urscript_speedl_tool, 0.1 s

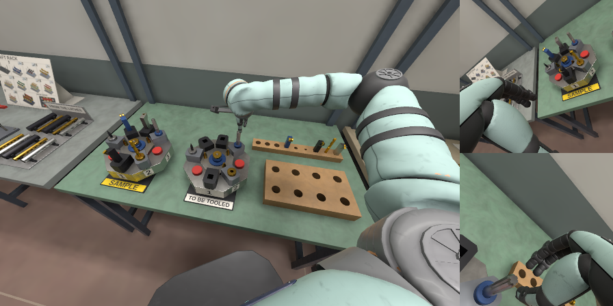R 55 369 474, 2 100 3, 32 -3 95, 23, tips 12 21 104, 20 57 106, 6 57 105. L -391 158 42, 0 100 0, 33 0 -95, 81, tips 13 10 103, 18 -89 104, 3 -90 105. Base. Head -19 44. Camera 1433, 2 74 67, 100 -2 0

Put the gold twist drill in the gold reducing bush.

speedl(in_tool([-0.188, 0.096, -0.095, 0.04, -0.02, 0.31]), a=5) # right
rq_move(191) # right
set_thumb([0.000, 0.000, 0.000]) # right
set_index([0.000, 0.000, 0.000]) # right
set_middle([0.000, 0.000, 0.000]) # right
speedl(in_tool([-0.003, 0.001, 0.001, 0.00, 0.00, 0.00]), a=5) # left
rq_move(0) # left
set_thumb([0.000, 0.000, 0.000]) # left
set_index([0.000, 0.000, 0.000]) # left
set_middle([0.000, 0.000, 0.000]) # left
set_base([0.000, 0.000, 0.00])
set_head([0.00, 0.00])
